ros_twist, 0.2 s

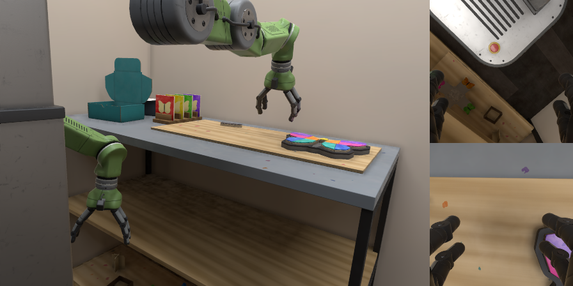R 657 -152 953, 36 13 -92, 7 -99 -11, 94, tips 18 -55 147, 18 55 147, -18 55 147, -18 -55 147. L 176 152 585, -14 0 -99, -70 71 10, 126, tips 18 74 147, 18 -74 147, -18 -74 147, -18 74 147. Base. Camera -280 -544 1058, 80 55 -22, 57 -82 5

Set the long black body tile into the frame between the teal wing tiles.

right_twist: {linear: {x: 0.074, y: 0.258, z: -0.001}, angular: {x: -0.14, y: -0.09, z: 0.22}}
right_gripper: {position: 0.095}
right_thumb: {thumb_x: 0.000, thumb_y: 0.000, thumb_z: 0.000}
right_index: {index_x: 0.000, index_y: 0.000, index_z: 0.000}
right_middle: {middle_x: 0.000, middle_y: 0.000, middle_z: 0.000}
right_ring: {ring_x: 0.000, ring_y: 0.000, ring_z: 0.000}
left_twist: {linear: {x: 0.001, y: 0.002, z: -0.001}, angular: {x: 0.00, y: 0.00, z: 0.00}}
left_gripper: {position: 0.126}
left_thumb: {thumb_x: 0.000, thumb_y: 0.000, thumb_z: 0.000}
left_index: {index_x: 0.000, index_y: 0.000, index_z: 0.000}
left_middle: {middle_x: 0.000, middle_y: 0.000, middle_z: 0.000}
left_ring: {ring_x: 0.000, ring_y: 0.000, ring_z: 0.000}
cmd_vel: {linear: {x: 0.000, y: 0.000}, angular: {z: 0.00}}
